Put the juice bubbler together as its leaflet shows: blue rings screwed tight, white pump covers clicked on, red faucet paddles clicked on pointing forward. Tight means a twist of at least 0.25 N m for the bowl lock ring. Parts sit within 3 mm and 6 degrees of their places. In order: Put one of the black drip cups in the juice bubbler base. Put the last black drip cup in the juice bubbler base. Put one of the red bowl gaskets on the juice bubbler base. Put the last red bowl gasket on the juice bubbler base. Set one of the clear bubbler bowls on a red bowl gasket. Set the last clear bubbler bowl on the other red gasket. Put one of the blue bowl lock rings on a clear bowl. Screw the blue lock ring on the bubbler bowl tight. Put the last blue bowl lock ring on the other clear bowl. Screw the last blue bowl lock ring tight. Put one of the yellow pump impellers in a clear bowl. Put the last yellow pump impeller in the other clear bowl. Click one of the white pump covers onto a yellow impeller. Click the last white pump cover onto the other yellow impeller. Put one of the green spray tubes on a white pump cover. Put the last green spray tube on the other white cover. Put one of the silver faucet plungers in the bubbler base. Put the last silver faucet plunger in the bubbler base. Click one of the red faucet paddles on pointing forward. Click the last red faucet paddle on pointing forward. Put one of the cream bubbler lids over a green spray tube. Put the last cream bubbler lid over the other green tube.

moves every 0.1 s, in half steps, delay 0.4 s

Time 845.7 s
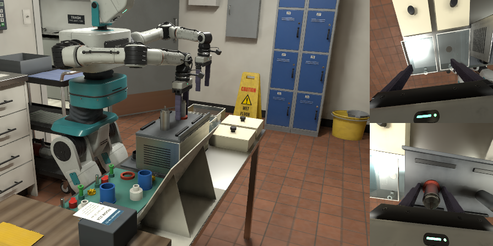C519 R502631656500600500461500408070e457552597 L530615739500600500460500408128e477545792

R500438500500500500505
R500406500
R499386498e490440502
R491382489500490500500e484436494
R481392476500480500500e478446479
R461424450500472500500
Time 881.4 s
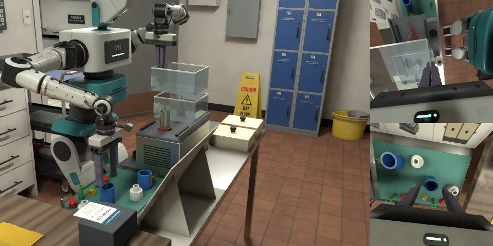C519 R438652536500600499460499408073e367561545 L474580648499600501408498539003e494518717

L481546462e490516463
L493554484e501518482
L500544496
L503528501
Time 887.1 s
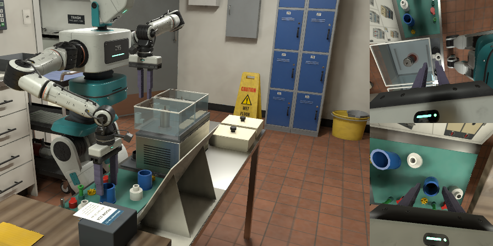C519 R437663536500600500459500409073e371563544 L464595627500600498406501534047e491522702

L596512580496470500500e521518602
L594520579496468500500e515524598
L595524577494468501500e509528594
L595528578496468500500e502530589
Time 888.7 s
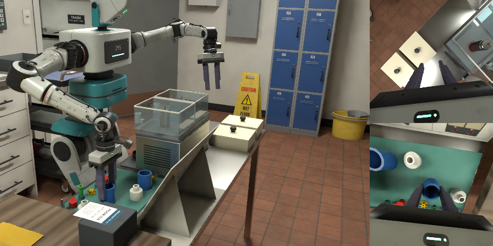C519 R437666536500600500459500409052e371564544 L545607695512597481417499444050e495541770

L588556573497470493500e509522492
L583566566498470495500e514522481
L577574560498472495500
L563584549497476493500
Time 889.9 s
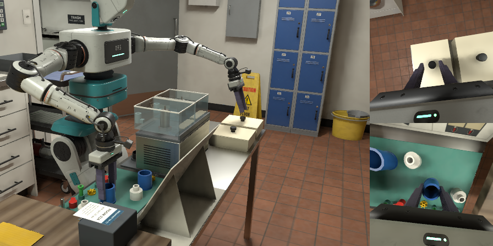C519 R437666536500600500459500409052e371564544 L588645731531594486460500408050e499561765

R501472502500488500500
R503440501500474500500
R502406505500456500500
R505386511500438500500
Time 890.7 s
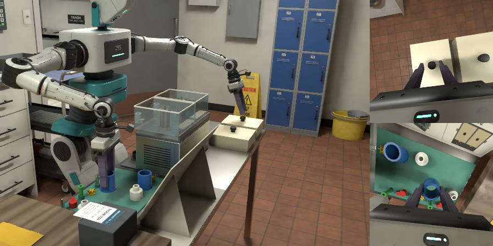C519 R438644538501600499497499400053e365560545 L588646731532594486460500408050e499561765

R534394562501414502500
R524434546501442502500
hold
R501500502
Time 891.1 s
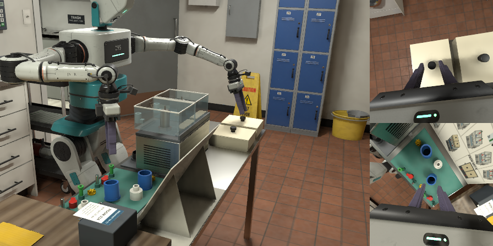C519 R442621546501600500549499413040e367558544 L588646731532594486460500408050e499561765

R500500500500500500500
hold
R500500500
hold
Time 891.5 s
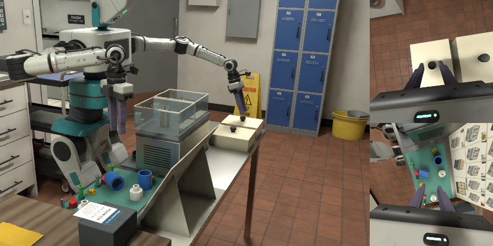C519 R445612551500600500570500428040e372556544 L588646731532594486460500408050e499561765

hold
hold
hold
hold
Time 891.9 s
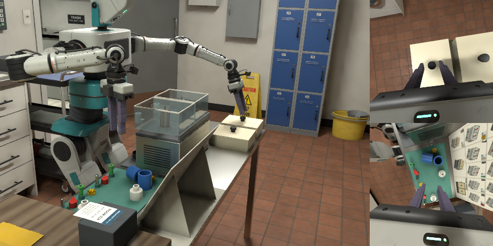C519 R445612551500600500570500428040e372556544 L588646731532594486460500408050e499561765

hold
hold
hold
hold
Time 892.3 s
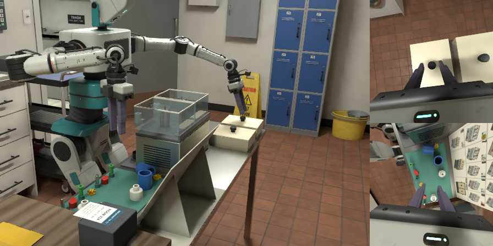C519 R445612551500600500570500428040e372556544 L588646731532594486460500408050e499561765

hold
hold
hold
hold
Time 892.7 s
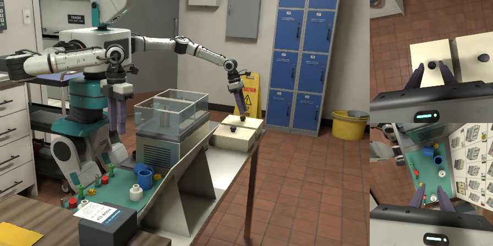C519 R445612551500600500570500428040e372556544 L588646731531594486460500408050e499561765

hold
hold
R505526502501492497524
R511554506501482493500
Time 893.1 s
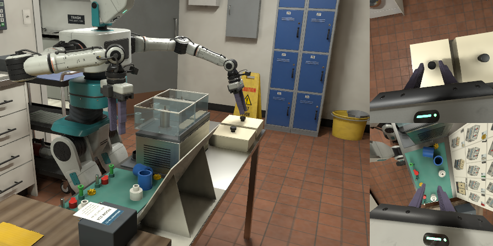C519 R445612551500600500570500428040e372556544 L588646731532594486460500408050e499561765

R516582517499468487500
R520600526494454481500
R519604538486444473500
R516596547479440468500
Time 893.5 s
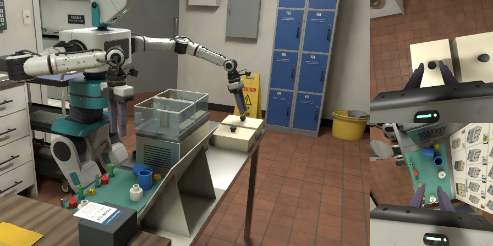C519 R447620552504600500576497435040e371558544 L588646731531594486460500408050e499561765

R514578553470444467500
R511560556465448470500
R510546557461452471500
R506536554460454474500
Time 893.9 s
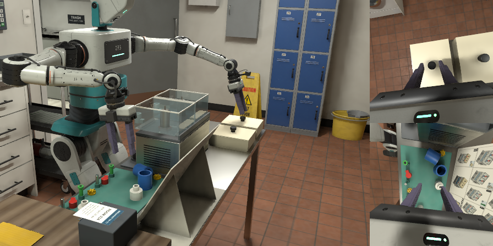C519 R451640560521598495592479468064e365561545 L588646731531594486460500408050e499561765

R507528551457456477500
R509522551451458478500
R512518553445456478500e562562497
R511510545451460482500
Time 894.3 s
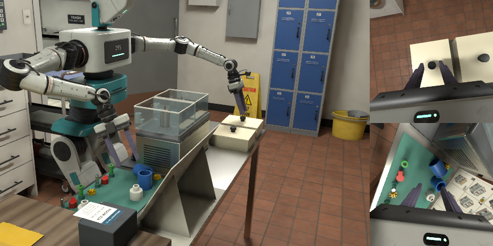C519 R452652573548585479588455518064e364565545 L588646731531594486460500408050e499561765

R512504532464472487500
R506504519477484493500
R504502509488490497500
R503500503493496499500
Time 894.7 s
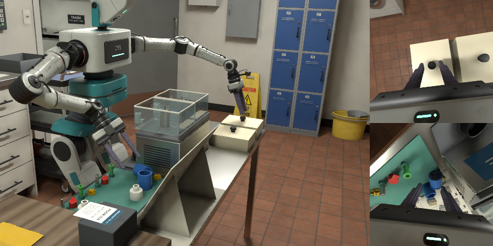C519 R454656584567567468570458559064e376577545 L588646731531594486460500408050e499561765

hold
hold
R500500500500500500500
hold
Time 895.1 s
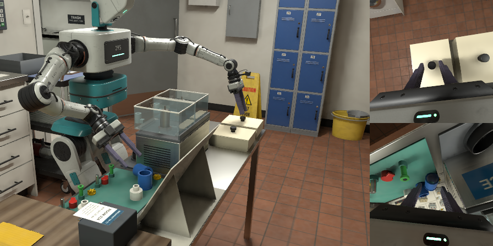C519 R455656586571562467565462566064e379581547 L588646731532594486460500408050e499561765

hold
R509512496
R521524493500502500500
R528530490
R531532486
R529528485
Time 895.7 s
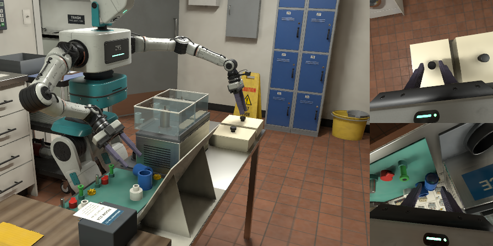C519 R457658585571562466565463566064e380582547 L588646731532594486460500408050e499561765

R523522488
R515512494
R507506497
hold
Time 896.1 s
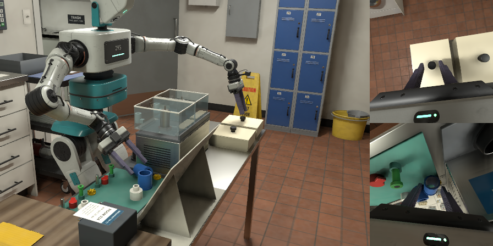C519 R463664582570562466565463566064e385585548 L588646731531594486460500408050e499561765

hold
R498500501500500500476
hold
hold
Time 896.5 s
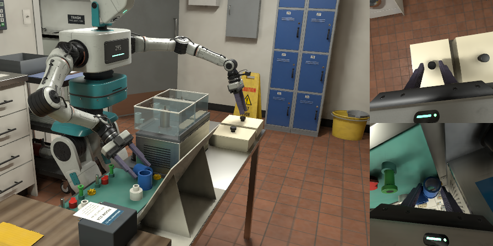C519 R465666582570562466565462566064e386586548 L588646731532594486460500408050e499561765

R500500500
hold
hold
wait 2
R494490501507502506500
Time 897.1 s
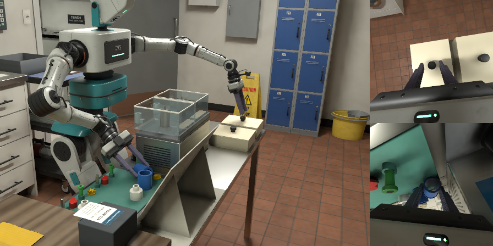C519 R464666582570562466565462566052e386586548 L588646731531594486460500408050e499561765

R487478499518504512500
R480472494530508519500
R474470490542510525500
R472472490547512528500
R473478488544512526500
R475484483542510525500
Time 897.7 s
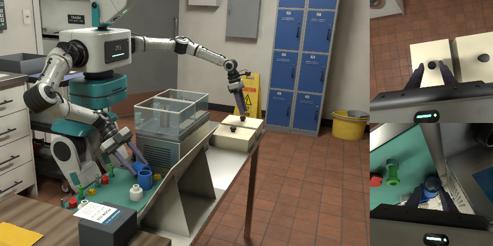C519 R461661581561575475573460556052e381578546 L588646731532594486460500408050e499561765

R474484481542510525500
R473488479542512525500
R474496476544512525500
R474500476544510526500
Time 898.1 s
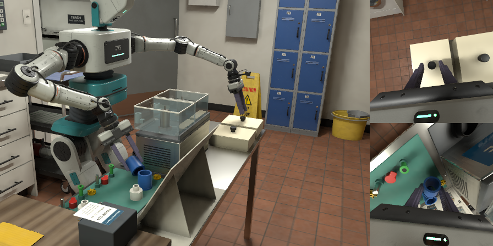C519 R456657578545589495583460539052e368565545 L588646731532594486460500408050e499561765

R475500474547510528500
R474508470551512532500
R476514465556514534500
R483518466554514533500e577524491
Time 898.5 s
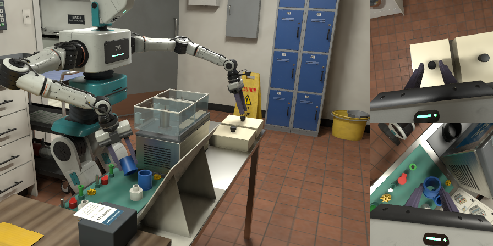C519 R449655572525593526594470517052e364562545 L588646731532594486460500408050e499561765

R490522472548512529500
R496522476536510522500
R497524479520506511500
R499520483506504504500
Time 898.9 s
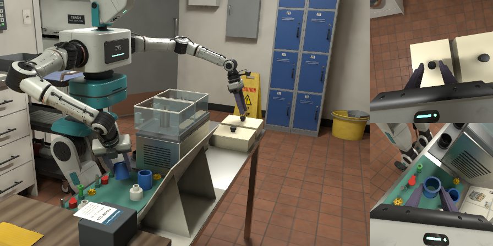C519 R445658565509582557599489500052e376566544 L588646731532594486460500408050e499561765

R500512491
R500506496
hold
hold
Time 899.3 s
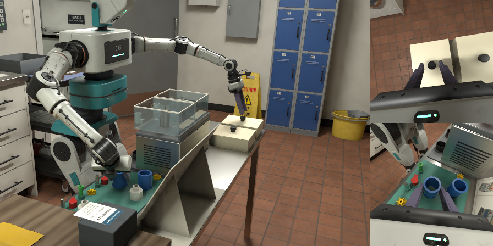C519 R444663560504571571600500494052e388573544 L588646731532594486460500408050e499561765

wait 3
R500502500
R500504500
R500506500
R500506500
R500506500
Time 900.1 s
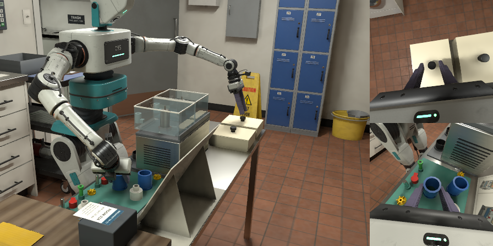C519 R445664560505571570600500494052e388573544 L588646731531594486460500408050e499561765

R500504500
R500502500
hold
hold
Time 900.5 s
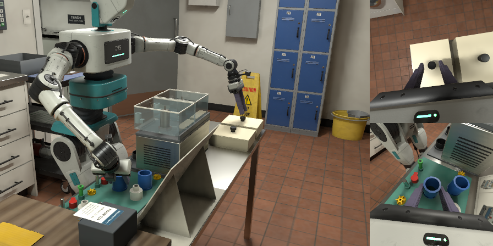C519 R444665560505571570600500494052e389574545 L588646731531594486460500408050e499561765

R500502500500500500518
hold
hold
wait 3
R500498500
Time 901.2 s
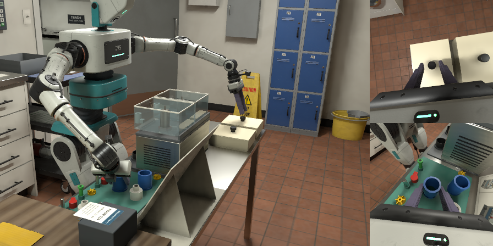C519 R445665560504571570600500494060e389574545 L588646731532594486460500408050e499561765

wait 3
R500500500486500502500
R497498499469500503500
R497498499451500504500
R499500498439500505500
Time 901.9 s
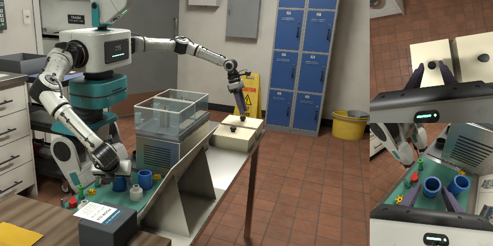C519 R445665560505571570600500494070e389574545 L588646731531594486460500408050e499561765

R502500499436498504500e471464498
R503502501438500503500
R502504499449500503500
R501504497464500503500
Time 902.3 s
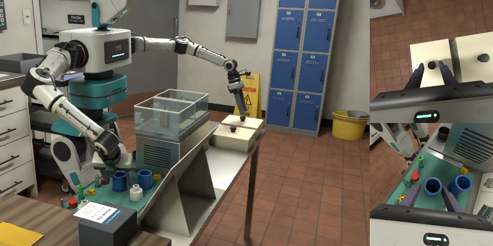C519 R444665560502591542600501494070e379566543 L588646731532594486460500408050e499561765

R501502497479500503500
R502502499489500500500
hold
hold
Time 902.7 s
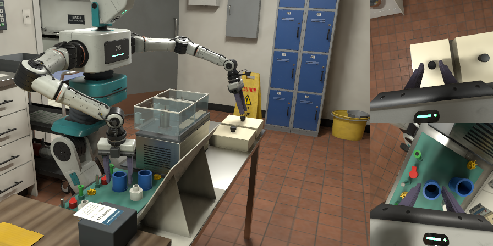C519 R444666560500600507600500494070e379563543 L588646731532594486460500408050e499561765

hold
R500500500500500500470
hold
hold
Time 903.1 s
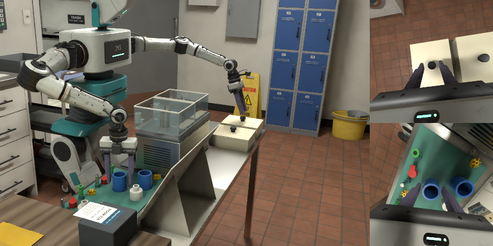C519 R445666560500600500600500494070e380563543 L588646731531594486460500408050e499561765

hold
hold
hold
hold
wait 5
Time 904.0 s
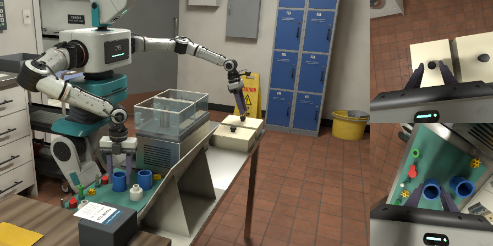C519 R445666560500600500600500494052e380563543 L588646731532594486460500408050e499561765

R500472500501494502500
R501442502501486502500
R502412505500476500500
R504390509500464500500
R508380514501458502500
R512378519501456502500e498472501
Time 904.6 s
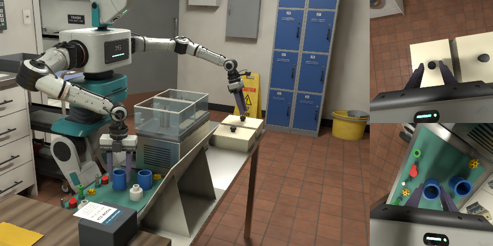C519 R445658560500600500600500502052e378562543 L588646731531594486460500408050e499561765

R516380528501452502500e515468500
R523384538501450502500e530466498
R530390548501450502500e548468499
R536394558500448500500e560460502
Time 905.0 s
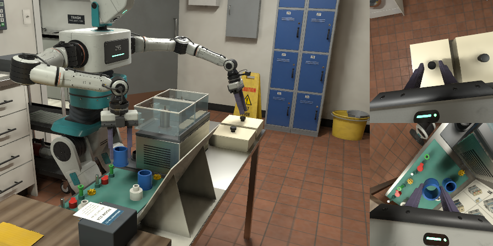C519 R446634563500600500596500529052e374557543 L588646731531594486460500408050e499561765

R541406569500446500500e573456507
R548416580503446501500e585450515
R554432588503448501500
R559446594502448499500
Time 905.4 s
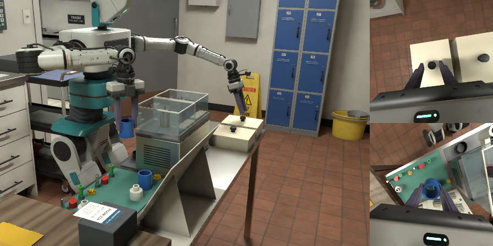C519 R453610573500600500578500563052e384549543 L588646731532594486460500408050e499561765

R562460602500446500500
R563470605500446500500e603466551
R562482606502448499500e595472557
R564488605503448497500e592482565
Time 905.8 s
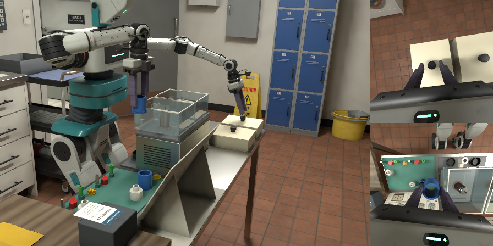C519 R466593595499600500541500591052e404539548 L588646731532594486460500408050e499561765

R566490606501450497500e591488574
R566490606501450497500e586492582
R565492609502452499500e578496588
R566496606502454499500e570500596
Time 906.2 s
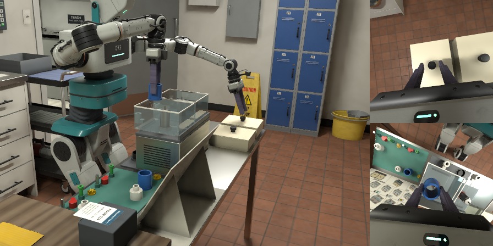C519 R478589615499600500506500600052e427533562 L588646731532594486460500408050e499561765

R565508603501456497500e562506597
R559524594501460497500e551514591
R546544570501468497500
R530558539500478496500
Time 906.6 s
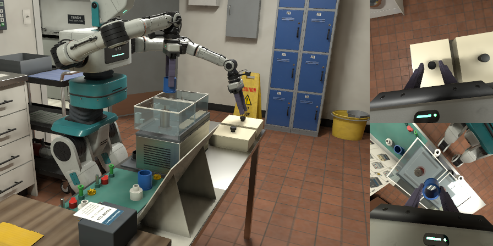C519 R493588642498600500465500594052e445531583 L588646731532594486460500408050e499561765

R514554516501488497500
R505542502
R501524497
R501512497
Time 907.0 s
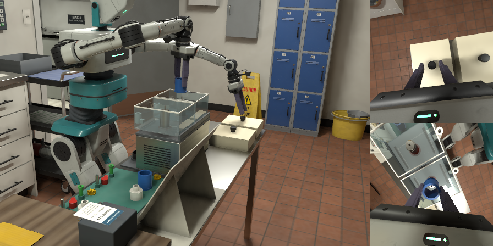C519 R501596655499600499446500584052e454536598 L588646731531594486460500408050e499561765

hold
hold
R499500498
hold
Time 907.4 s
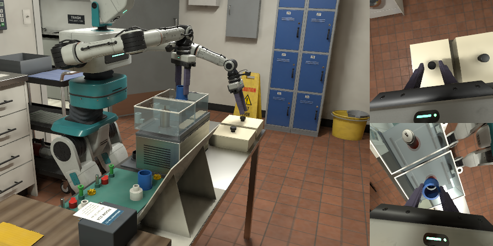C519 R502602656499600500445500583052e455540598 L588646731532594486460500408050e499561765

R500500500
hold
hold
hold
hold
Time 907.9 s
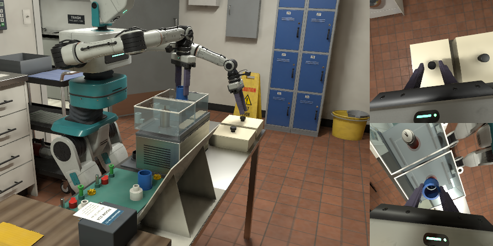C519 R502602656499600500445500584052e455540598 L588646731531594486460500408050e499561765

R501502502501500497500
R499504503
R500508500
R500510500
R500512500
R500512500
R500510500
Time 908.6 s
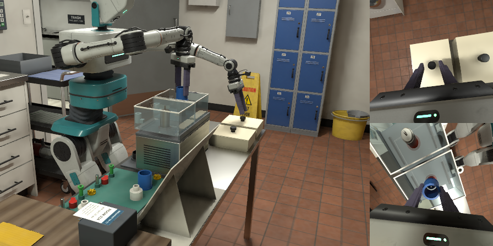C519 R502603656501600500445500584052e455540597 L588646731532594486460500408050e499561765

R500508500
hold
hold
hold
